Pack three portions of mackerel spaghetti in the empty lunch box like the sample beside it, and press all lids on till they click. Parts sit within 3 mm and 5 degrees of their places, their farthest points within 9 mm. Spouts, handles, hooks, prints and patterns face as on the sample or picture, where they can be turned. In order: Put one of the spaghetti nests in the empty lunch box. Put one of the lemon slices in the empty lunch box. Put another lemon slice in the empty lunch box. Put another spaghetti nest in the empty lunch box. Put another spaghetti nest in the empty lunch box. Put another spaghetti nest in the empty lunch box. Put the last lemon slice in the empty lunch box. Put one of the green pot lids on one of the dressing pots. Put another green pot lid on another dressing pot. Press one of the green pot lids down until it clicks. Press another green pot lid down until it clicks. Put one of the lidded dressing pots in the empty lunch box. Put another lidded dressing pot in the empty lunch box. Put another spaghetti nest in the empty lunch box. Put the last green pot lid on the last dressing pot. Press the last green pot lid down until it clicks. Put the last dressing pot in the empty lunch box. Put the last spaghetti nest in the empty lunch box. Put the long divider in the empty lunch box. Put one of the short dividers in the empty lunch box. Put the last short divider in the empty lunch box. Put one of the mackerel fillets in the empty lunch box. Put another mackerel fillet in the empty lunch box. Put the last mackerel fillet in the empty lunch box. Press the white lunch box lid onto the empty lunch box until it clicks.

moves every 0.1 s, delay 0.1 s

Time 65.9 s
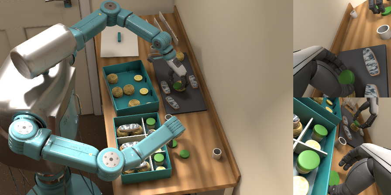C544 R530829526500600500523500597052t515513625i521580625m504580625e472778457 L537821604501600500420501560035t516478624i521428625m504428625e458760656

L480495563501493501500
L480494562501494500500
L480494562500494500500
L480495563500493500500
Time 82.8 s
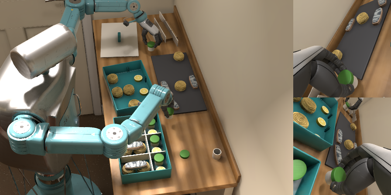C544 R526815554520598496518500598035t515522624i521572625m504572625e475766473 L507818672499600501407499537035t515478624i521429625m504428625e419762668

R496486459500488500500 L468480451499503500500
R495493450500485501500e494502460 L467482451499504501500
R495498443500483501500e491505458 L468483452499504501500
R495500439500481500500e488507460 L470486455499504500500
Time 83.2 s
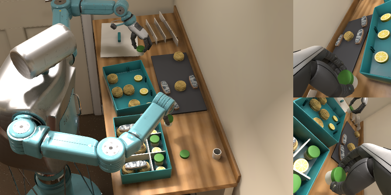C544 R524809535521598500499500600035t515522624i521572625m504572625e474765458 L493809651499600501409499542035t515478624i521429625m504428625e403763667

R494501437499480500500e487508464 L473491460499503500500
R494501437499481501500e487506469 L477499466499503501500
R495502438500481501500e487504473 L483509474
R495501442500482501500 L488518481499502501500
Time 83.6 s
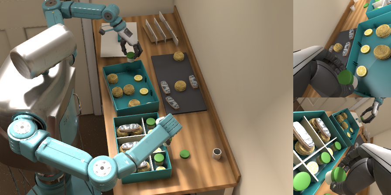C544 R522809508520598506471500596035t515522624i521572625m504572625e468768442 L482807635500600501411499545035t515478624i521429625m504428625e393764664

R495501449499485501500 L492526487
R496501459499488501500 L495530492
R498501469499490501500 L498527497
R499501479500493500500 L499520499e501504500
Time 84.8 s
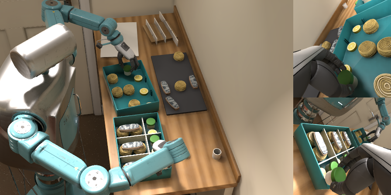C544 R519810484518598510447501585035t515522624i521572625m504572625e463769433 L479822630499600500411499547035t515478624i521429625m504428625e391764663

L500506500500500499500
L500512500
L500513500
L500510500500501500500
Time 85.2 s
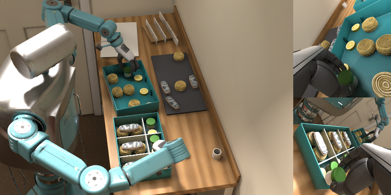C544 R519810484518598510447501585035t515522624i521572625m504572625e463769433 L479825630500600500411500547035t515478624i521429625m504428625e391763663

L500506500
hold
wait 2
L500500500t500495500i500503500m500501500
L500501500t499500500i500501500m500501500
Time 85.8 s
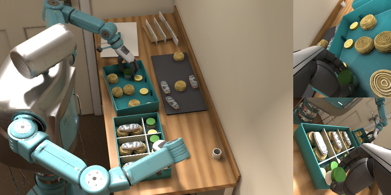C544 R519810484518598510447501585035t515522624i521572625m504572625e463769433 L479827630500600500412500547035t515478624i521429625m504428625e392763664

Lt500501500i500499500m500499500
L500501500t500501500i500498500m500498500
Lt500502500i500497500m500497500
L500499500t500502500i500497500m500497500
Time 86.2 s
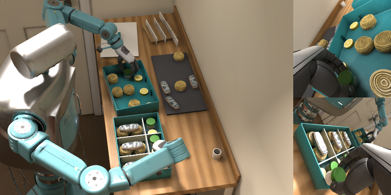C544 R519810484518598510447501585035t515522624i521572625m504572625e463769433 L479828630500600500412500547038t515480624i521427625m504427625e392763664

L499495498500503500500t500503500i500497500m500497500
L497492496500508500500t501503500i500497500m500497500
L494491493500514500500e498501500
L493491491500518500500e502505500
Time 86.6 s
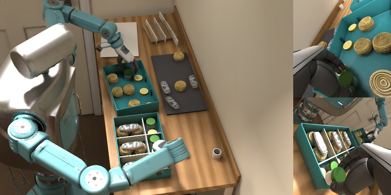C544 R519810484518598510447501585035t515522624i521572625m504572625e463769433 L478826629500600500415500552044t515483624i521424625m504423625e392763664

L493493490500518500500t500501500i500499500e503503501
L494495491500516500500
L495499493500513500500
L497501495500509500500
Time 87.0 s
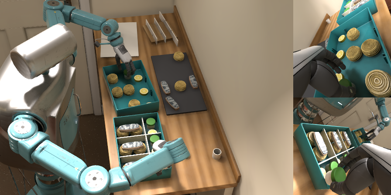C544 R519809484518598510447501585035t515522624i521572625m504572625e463769433 L476823625500600501430500572047t515484624i521422625m504422625e393764664

hold
hold
hold
Lt500494500i500506500m500506500
Lt500488500i500511500m500511500
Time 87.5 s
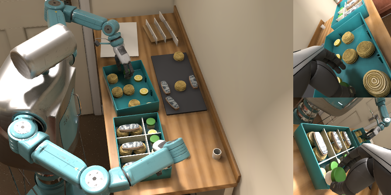C544 R519810484518598510447501585035t515522624i521572625m504572625e463769433 L475823624500600501436500577047t515484624i521422625m504422625e394764664

Lt500488500i500512500m500512500
Lt500498500i500502500m500501500
Lt500496499i500503499m500502499
Lt500499500i500503500m500502500
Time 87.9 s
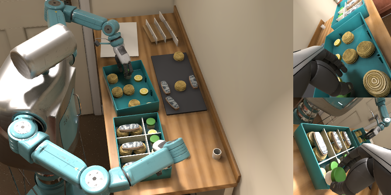C544 R519810484518598510447501585035t515522624i521572625m504572625e463769433 L475823624500600501436500577026t515474625i521433625m504433625e394764664

Lt500496500m500505500
Lt500497500i500503500m500504500
Lt500497500m500501500
Lt500499500m500501500
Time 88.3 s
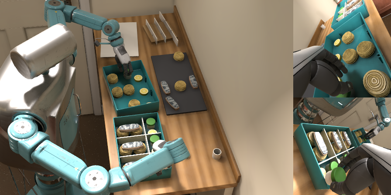C544 R519810484518598510447501585035t515522624i521572625m504572625e463769433 L475823624500600501436500577020t515471624i521436625m504435625e394764664

L499503500t500498500i500502500
L499509500t500494498i500504499m500502499
L499511500t500498500i501500500m500501500
Rt499510498i501493498m500496499 L500511500499501500500t500501500i500499500
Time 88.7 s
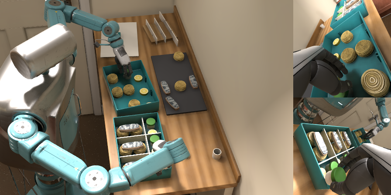C544 R519810484518598510447501585035t515522624i521572625m504572625e463769433 L474825624500600500436500577015t515467624i521439625m504437625e394764664

L501508502
L504503504500500500500
L506500506
L508500506
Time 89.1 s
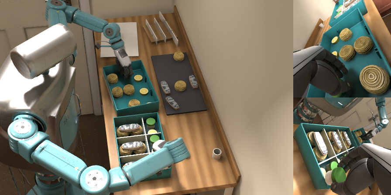C544 R519810484518598510447501585035t513522624i522571625m504572625e463769433 L476828625500600500437500577018t515470624i521437625m504437625e396764665

L510500506
L510500507
Rt502511498i499495499 L509500506
L508500505
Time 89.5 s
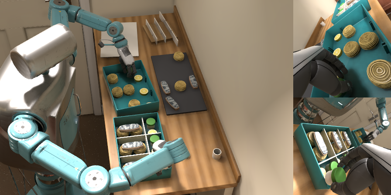C544 R519810484518598510447501585035t513522624i522571625m504572625e463769433 L479828628500600500437500577018t515470624i521437625m504437625e399764666

L507500505
L506500505
L506500504
L506500504
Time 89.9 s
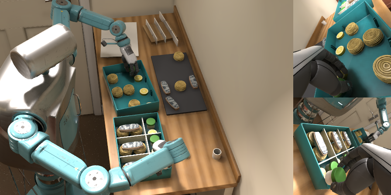C544 R519810484518598510447501585035t514522624i522571625m503572625e463769433 L482828630500600500437500577018t515470624i521437625m504437625e402764666

L505500503
L504500503
L503500503
L503500502
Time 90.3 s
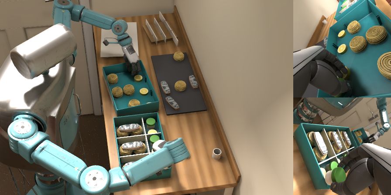C544 R519810484518598510447501585035t514522624i522571625m503572625e463769433 L484828631500600500437500577018t515470624i521437625m504437625e404764667

L502500501
Rt502510498
hold
hold
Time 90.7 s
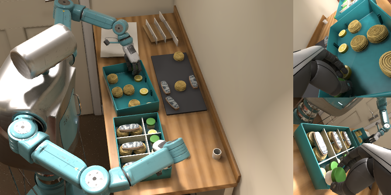C544 R519810484518598510447501585035t515522624i522571625m503572625e463769433 L485828632500600500437500577018t515470624i521437625m504437625e404764667

hold
R501500501 L497498498t500506500i500494500m500494500e497505499
R502499502500501501500 L494495496t500512500i500488500m500488500e492503499
L497487496t500516500i500483500m500484500e494499499
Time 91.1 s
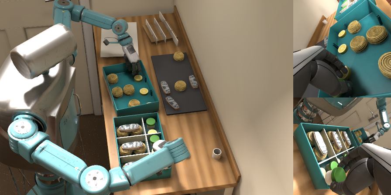C544 R520810485518598510447501585035t515522624i522571625m503572625e463769433 L484827631500600500437500577023t515472624i521434625m504434625e404765667

R500500501500500500500 L503479494t500518500i500482500m500482500e503499500
L512477489t500515500i500486500m500486500
L520478482500501500500
L530484472500502500500
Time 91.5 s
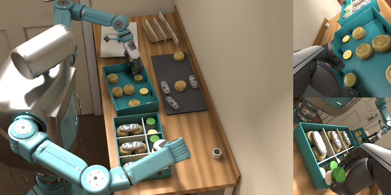C544 R520810485517598510448500585035t515522624i522571625m503572625e464769433 L487819627500600500437500577062t515491624i521415625m504415625e404765667

L539491464500502500500
L546497458500502500500
L548499456499502500500
L548499456499503499500
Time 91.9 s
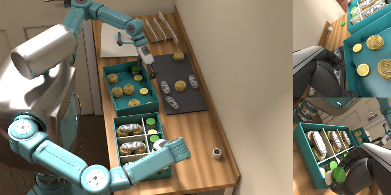C544 R520809485517598510448500585035t515522624i522571625m503572625e464769433 L504815612499600500439499580067t515494624i521413625m504413625e426762667

L549500456500503499500e562491479
L549500455
L549499455500502499500
L549500455500503499500
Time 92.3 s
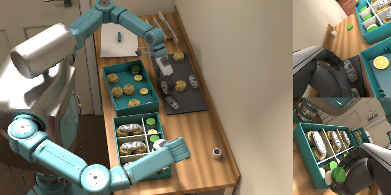C544 R520809485517598510448501585035t515522624i522571625m503572625e464768434 L525815592499600500442500582067t515494624i521413625m504413625e454759658

L549500456
L548500457500502499500e544499453
L547500459500502499500e540500449
L542500463500502499500e534503449
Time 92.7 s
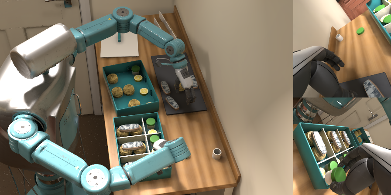C544 R520809485517598510448501585035t515522624i522571625m503572625e464768434 L546815573499600500446500584067t515494624i521413625m504413625e476759640

L535501469500502499500
R500499500 L527500478
L519500485
L510500492
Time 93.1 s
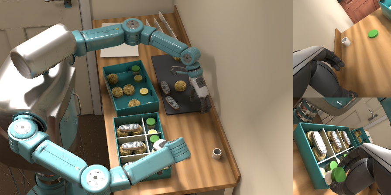C544 R520809485517598510448500585035t515522624i522571625m503572625e464769434 L559815561499600500447500585067t515494624i521413625m504413625e487760620

hold
hold
hold
hold
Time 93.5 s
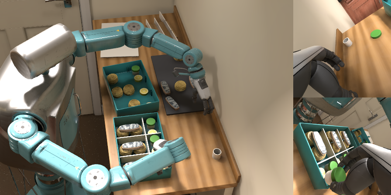C544 R520809485517598510448500585035t515522624i522571625m503572625e464769434 L561815560500600500447500585067t515494624i521413625m504413625e489761616

hold
L501500501
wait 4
B500501500
B499503500
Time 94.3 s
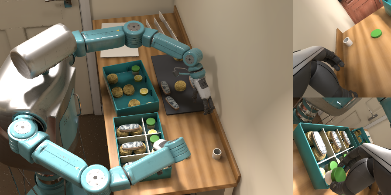C544 R520809485517598510448500585035t515522624i522571625m503572625e464769434 L561815560500600500447500585067t515494624i521413625m504413625e489761616

B498505500
B498506500
B498507500
B498508500
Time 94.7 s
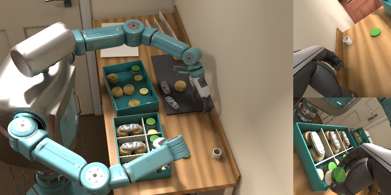C544 R520809487517598510448500585035t515522624i522571625m503572625e463769436 L561815562500600500447500585067t515494624i521413625m504413625e488761618

B497509500
B497509500
B497509500
B497510500
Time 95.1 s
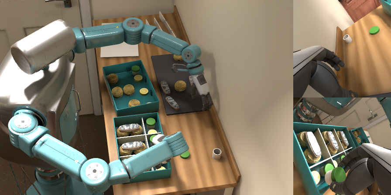C544 R519809491517598510448500585035t515522624i522571625m503572625e463769439 L560815566500600500447500585067t515494624i521413625m504413625e488761622

B497510500
B498509500
B498507501
B498506500
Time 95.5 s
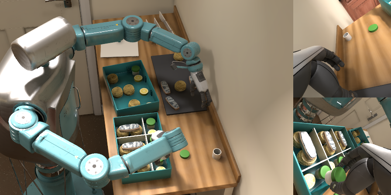C544 R518809496517598510448500585035t515522624i522571625m503572625e462769444 L560815571500600500447500585067t515494624i521413625m504413625e487761626

B498506500
B498505500
B499503500
hold
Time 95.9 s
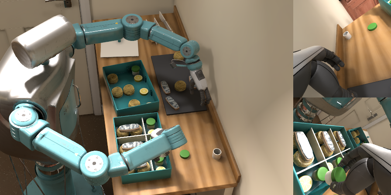C544 R518809498517598510448500585035t515522624i522571625m503572625e462769447 L559815573500600500447500585067t515494624i521413625m504413625e486761629

B500501500
B500502500
B499503500
B498504500
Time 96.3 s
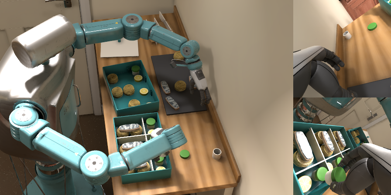C544 R518809499517598510448500585035t515522624i522571625m503572625e462769447 L559815574500600500447500585067t515494624i521413625m504413625e486761630

B498506500
B498508500
B498509500
B497509500
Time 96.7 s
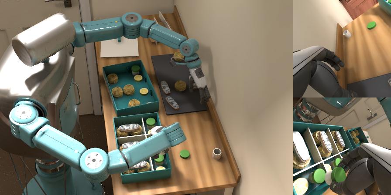C544 R517809502517598510448500585035t515522624i522571625m503572625e461769450 L559815577500600500447500585067t515494624i521413625m504413625e486761632

B497509500
B497509501
B497509501
B497509500
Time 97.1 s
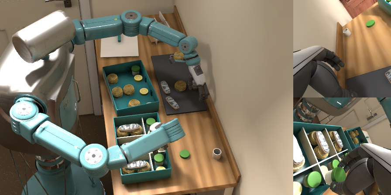C544 R517809506517598510448500585035t515522624i522571625m503572625e461769454 L558815581500600500447500585067t515494624i521413625m504413625e485761637

B498509500
B498508500
B498507500
B498506500
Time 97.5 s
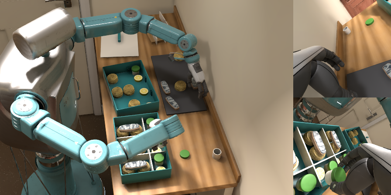C544 R516809510517598510448500585035t515522624i522571625m503572625e460769458 L557815585500600500447500585067t515494624i521413625m504413625e485761641

Rt500510498m501495498 B498504500
B499502500
hold
B499505500
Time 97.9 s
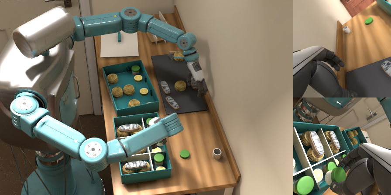C544 R516809512517598510448500585035t515522624i522571625m504571625e460769460 L557815587500600500447500585067t515494624i521413625m504413625e484761643

B496513500
B493524500
B489535500
B487544501
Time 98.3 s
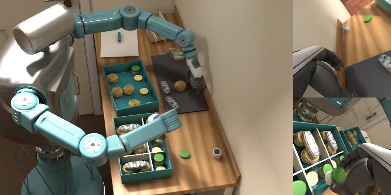C544 R515809519517598511448500585035t515522624i522571625m504571625e459769466 L556815594500600500447500585067t515494624i521413625m504413625e483761648

B485551501
B483556501
B481560500
B481562500
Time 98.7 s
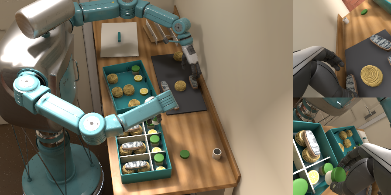C544 R511809544517598510447500585035t515522624i522571625m504571625e456769489 L552815619500600500447500585067t515494624i521413625m504413625e480761671

B481561501
B482559501
L500500499 B483555501
B485550500
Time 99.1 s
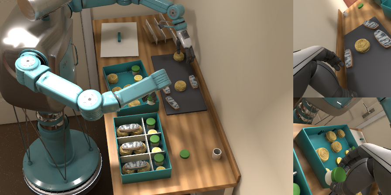C544 R507809572517598510447500585035t515522624i522571625m504571625e451769517 L547815647500600500447500585067t515494624i521413625m504413625e475761699

B487542500
B490533500
B493523501
B496513500
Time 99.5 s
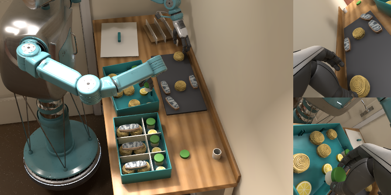C544 R504809590517598510447501585035t515522624i522571625m504571625e448769537 L544815665500600500447500585067t515494624i521413625m504413625e472761719

hold
hold
hold
hold
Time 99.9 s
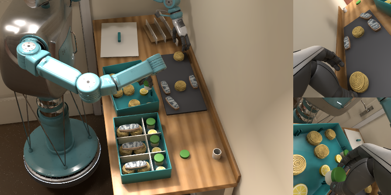C544 R503809592517598510447500585035t515522624i522571625m504571625e448769540 L544815667500600500447500585067t515494624i521413625m504413625e471761723

hold
hold
hold
R500507499 L500508498
R499515499 L499516495
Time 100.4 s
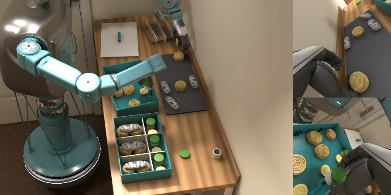C544 R503809592517598510447500585035t515522624i522571625m504571625e448769540 L544815667500600500447500585067t515494624i521413625m504413625e471761723

R499521498 L499519494
R499523498 L499516495500501500500
R499523498 L500509497
R499521498
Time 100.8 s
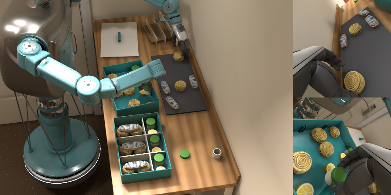C544 R503817591517598510447500585035t515522624i522571625m504571625e447773540 L544822665500600500447500585067t515494624i521413625m504413625e471765721

R499518498 L500500500
R499514498
R500510499
R500508499
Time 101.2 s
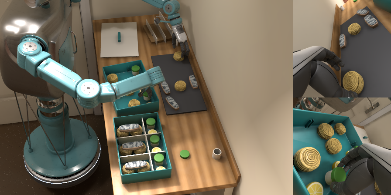C544 R503825590517598510447500585035t515522624i522571625m504571625e446777540 L544823665500600500447500585067t515494624i521413625m504413625e471765721

hold
hold
hold
hold
hold
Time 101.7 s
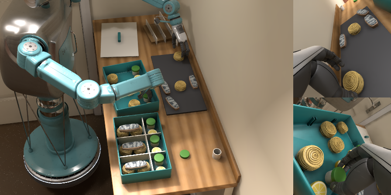C544 R503827590517598510447500585035t515522624i522571625m504571625e446778540 L544823665500600500447500585067t515494624i521413625m504413625e471765721

hold
L499500499
R500500500501500500500
Rt501511498m500496499 L500500500
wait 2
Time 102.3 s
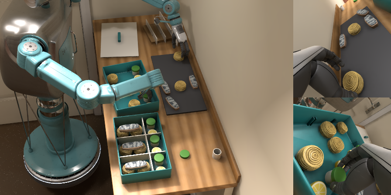C544 R503827590517598511447500585035t515522624i522571625m504571625e446778540 L544823665500600500447500585067t515494624i521413625m504413625e471765721

L500503500
L500505500
L500506500
L500506500
